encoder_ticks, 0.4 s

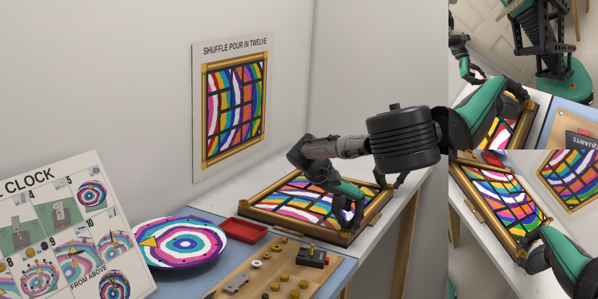R joints 74 71 -106 135 21 -49 67, 369 -157 44, 4 1 -100, 93 38 4, 15, tips 13 31 123, 24 58 124, 8 65 126, -10 43 56, -22 42 51. L joints 81 55 -101 96 122 -71 -101, 377 174 46, -2 -4 -100, 63 77 -4, 0, tips 5 -49 119, 25 -59 126, 7 -57 125, -10 -43 56, -22 -42 51. Torso joints 302. Base. Camera 47 1185 574, 52 -79 -32, -83 -56 1
2893,2861,842,3584,2292,1489,2815,15,13,31,123,24,58,124,8,65,126,-10,43,56,-22,42,51,2975,2670,897,3137,3436,1235,904,0,5,-49,119,25,-59,126,7,-57,125,-10,-43,56,-22,-42,51,302,0,0,2048

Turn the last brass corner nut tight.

2893,2860,843,3582,2296,1481,2820,0,21,58,112,22,49,120,5,45,118,-11,43,56,-22,42,51,2976,2675,894,3134,3432,1232,903,1,17,-66,111,21,-41,119,5,-41,117,-11,-43,56,-21,-41,52,302,0,0,2048
